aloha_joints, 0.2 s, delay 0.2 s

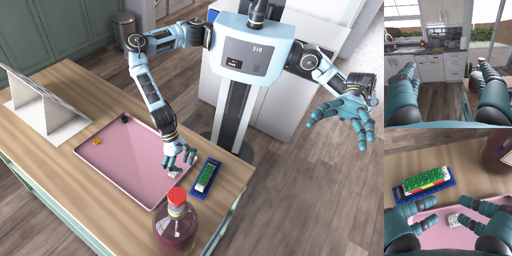R joints 92 43 -110 92 -77 39 -111, 558 -97 857, 25 49 -83, 88 -47 -1, 31, tips 19 -24 109, 19 24 109, -19 24 109, -19 -24 109. L joints 12 63 19 132 -121 49 -71, 528 292 1214, 95 -30 -7, -31 -95 -6, 112, tips 19 66 131, 19 -66 131, -19 -66 131, -19 66 131. Torso joints 653. Base. Camera 1054 50 1660, -65 -17 -74, -32 94 6
[0.215, 1.093, 0.324, 2.304, -2.113, 0.863, -1.241, 1.00, 0.019, 0.066, 0.131, 0.019, -0.066, 0.131, -0.019, -0.066, 0.131, -0.019, 0.066, 0.131, 1.608, 0.748, -1.925, 1.605, -1.337, 0.682, -1.933, 0.28, 0.019, -0.024, 0.109, 0.019, 0.024, 0.109, -0.019, 0.024, 0.109, -0.019, -0.024, 0.109, 0.653, 0.000, 0.000, 0.000]

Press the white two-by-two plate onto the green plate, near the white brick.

[0.214, 1.092, 0.325, 2.304, -2.115, 0.864, -1.240, 1.00, 0.019, 0.066, 0.131, 0.019, -0.066, 0.131, -0.019, -0.066, 0.131, -0.019, 0.066, 0.131, 1.333, 0.806, -1.702, 1.420, -1.001, 0.758, -2.676, 0.28, 0.019, -0.024, 0.109, 0.019, 0.024, 0.109, -0.019, 0.024, 0.109, -0.019, -0.024, 0.109, 0.653, 0.000, 0.000, 0.000]
